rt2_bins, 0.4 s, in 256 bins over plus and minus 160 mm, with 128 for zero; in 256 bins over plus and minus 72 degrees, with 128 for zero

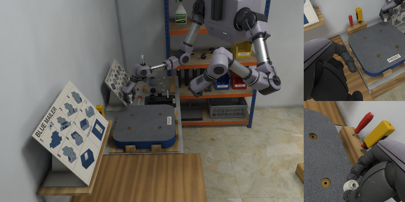R 598 -272 178, 0 0 -100, 98 21 0, 16, tips 15 30 125, 22 60 126, 5 62 125, -12 42 56, -28 39 51. L 432 302 462, -36 -22 -91, -79 58 17, 20, tips 16 -22 108, 23 -71 110, 5 -43 74, -11 -40 66, -27 -38 60. Base. Camera 1139 1235 1143, -36 -77 -52, -88 46 -7

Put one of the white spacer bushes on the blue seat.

0 142 146 102 128 128 132 253 128 128 128 128 128 128 128 128 128 128 128 128 128 128 128 128 128 128 128 128 128 203 128 128 128 128 128 128 128 128 128 128 128 128 128 128 128 128 128 128
